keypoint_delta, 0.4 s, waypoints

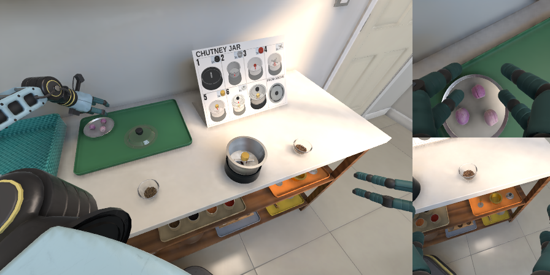R 410 361 193, -3 64 76, 100 0 5, 112, tips 19 -79 123, 19 79 123, -19 79 123, -19 -79 123. L -432 463 572, 11 80 59, 98 -1 -17, 43, tips 19 30 131, 19 -30 131, -19 -30 131, -19 30 131. Base. Head 32 48. Camera 547, 0 74 67, 100 0 0

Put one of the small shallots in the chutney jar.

R500500500t501500500i500500500m500500500r500500500 L496501503502500501493499501t500500500i500501500m500500500r500500500 B500501499 E499500
